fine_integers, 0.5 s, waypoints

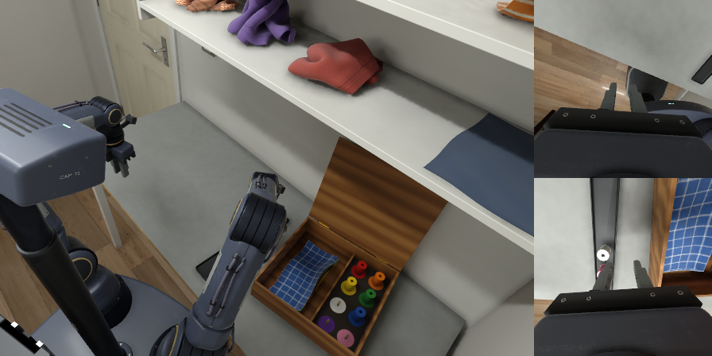R 468 -131 925, 0 -1 -100, -13 -99 1, 38. L 361 318 1042, 0 0 -100, 0 -100 0, 23. Base. Camera -142 -393 1835, 65 28 -70, 48 -87 10
46817,-13053,92515,31276,-2100,-22,3803,36136,31768,104167,-31416,19,-2,2290,0,0,0

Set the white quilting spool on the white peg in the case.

47502,-8020,88939,31307,-2097,5,3803,36136,31787,104159,-31424,20,0,2290,-1,10,4
